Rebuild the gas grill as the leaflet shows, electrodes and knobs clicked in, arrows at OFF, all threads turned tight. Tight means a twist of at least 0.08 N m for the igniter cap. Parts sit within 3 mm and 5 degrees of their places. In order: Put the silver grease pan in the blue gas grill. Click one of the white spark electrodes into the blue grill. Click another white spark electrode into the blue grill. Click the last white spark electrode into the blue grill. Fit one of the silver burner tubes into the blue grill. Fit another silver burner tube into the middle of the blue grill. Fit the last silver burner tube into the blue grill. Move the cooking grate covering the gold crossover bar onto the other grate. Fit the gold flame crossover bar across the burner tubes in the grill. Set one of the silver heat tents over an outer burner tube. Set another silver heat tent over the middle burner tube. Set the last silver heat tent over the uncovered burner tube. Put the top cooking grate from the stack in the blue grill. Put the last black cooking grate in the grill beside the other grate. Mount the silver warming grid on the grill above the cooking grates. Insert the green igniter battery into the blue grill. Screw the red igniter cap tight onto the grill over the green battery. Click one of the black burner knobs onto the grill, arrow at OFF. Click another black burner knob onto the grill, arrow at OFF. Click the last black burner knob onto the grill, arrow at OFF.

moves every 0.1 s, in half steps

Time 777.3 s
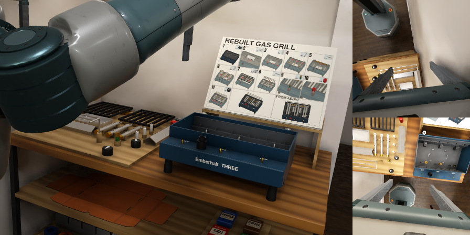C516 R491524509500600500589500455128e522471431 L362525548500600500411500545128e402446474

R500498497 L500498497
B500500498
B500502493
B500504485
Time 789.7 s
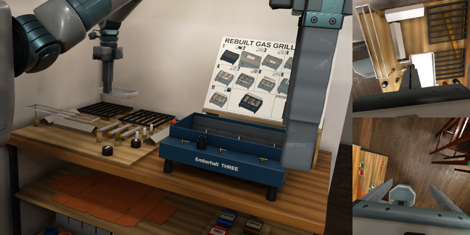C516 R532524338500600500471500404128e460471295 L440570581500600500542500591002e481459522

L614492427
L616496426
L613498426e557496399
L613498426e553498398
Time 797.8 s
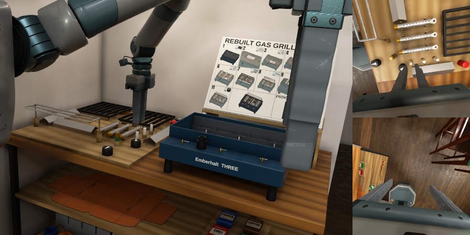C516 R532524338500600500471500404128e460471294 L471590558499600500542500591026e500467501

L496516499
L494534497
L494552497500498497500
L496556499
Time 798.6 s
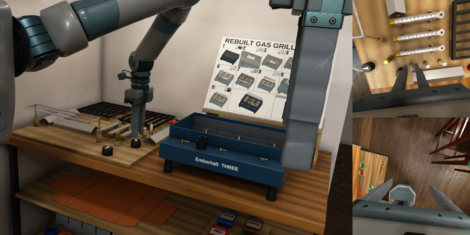C516 R532524338500600500471500404128e460471294 L470602557500600500541500591026e500473508

hold
L497498497500500500474
hold
hold
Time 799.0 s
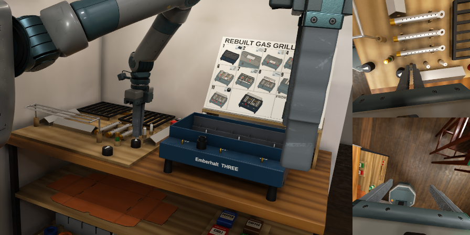C516 R532524338500600500471500404128e460471294 L470603557500600500541500591010e500474508

hold
L497498500
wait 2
L499484499e497490494
L499466499
L500436497
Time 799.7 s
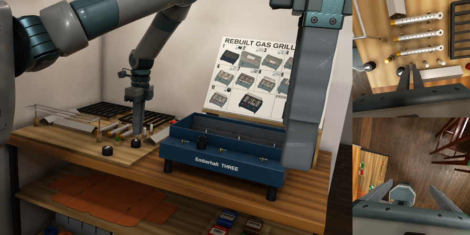C516 R532524338500600500471500404128e460471294 L470599557500600500541500591010e500472507

L503412494
L514392486
L530382476
L551390460500500500500
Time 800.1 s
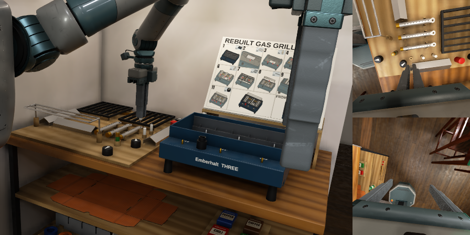C516 R532524338500600500471500404128e460471294 L474581555500600500541500591010e500463495

L570404446
L587428435e516480378
L597448427
L604468423
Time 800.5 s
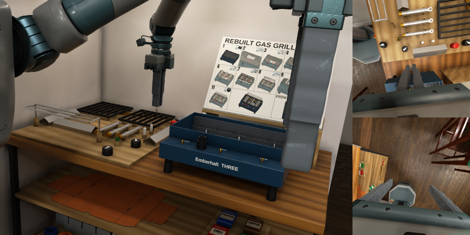C516 R532524338500600500471500404128e460471295 L489569544499600501541500591010e502459474

L608482422
L610492420
L610502420e514528407
L608514422
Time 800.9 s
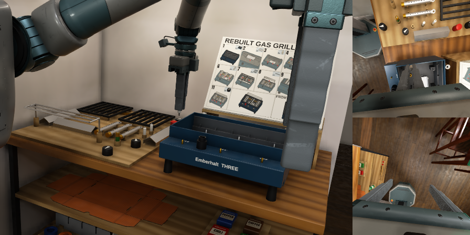C516 R532524338500600500471500404128e460471295 L509568530499600501541500591010e506463456

L604530423
L590556434
L572578447499502496500
L545586466
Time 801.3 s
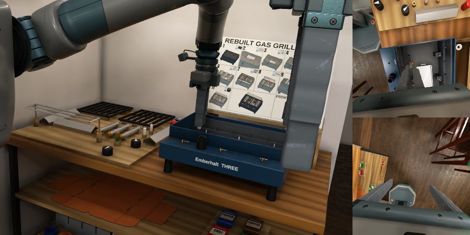C516 R532524338500600500471500404128e460471295 L524579519499600500542500591010e509472445

L524580481e521548501
L507562493e516534510
L501542499e511528508
L497522500e508520503
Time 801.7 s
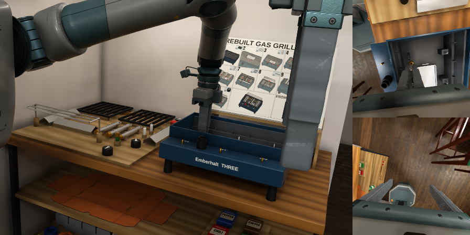C516 R532524338500600500471500404128e460471294 L526590518500600500542500591010e512479446

L497508500e504512499
Le503508497
hold
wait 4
L497500500
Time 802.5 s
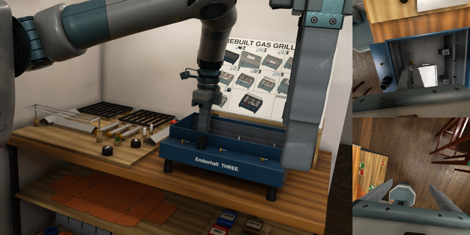C516 R532524338500600500471500404128e460471295 L526590518501600500542500591010e513480446

L499504499500498503500
L499508499
L499510499
L500510500
